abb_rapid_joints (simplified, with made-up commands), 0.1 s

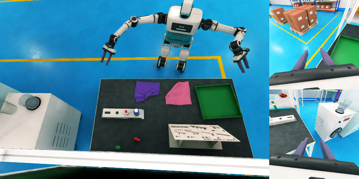R joints 112 56 -118 40 -75 41 0, 698 -667 187, 75 -25 -61, -32 -95 0, 55. L joints 58 86 -38 109 -136 95 69, 459 633 201, 41 67 -62, 85 -52 0, 56. Torso joints 236. Base. Camera 1385 -35 1375, -37 -19 -91, -29 95 -8
T_ROB_R: MoveAbsJ [111.8,55.9,-117.6,40.0,-75.4,41.1,0.4], v10, fine, tool0;
T_ROB_R: g_MoveTo 55.5;
T_ROB_L: MoveAbsJ [58.4,86.1,-38.2,108.6,-136.5,95.3,68.9], v10, fine, tool0;
T_ROB_L: g_MoveTo 56.0;
Set_torso [235.9];
Set_base [0.0,0.0,0.0];

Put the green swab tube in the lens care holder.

T_ROB_R: MoveAbsJ [111.3,55.1,-117.5,38.9,-75.1,41.2,0.2], v50, fine, tool0;
T_ROB_L: MoveAbsJ [58.3,86.4,-38.2,108.8,-136.2,95.2,69.0], v20, fine, tool0;
Set_base [5.5,0.5,-0.5];
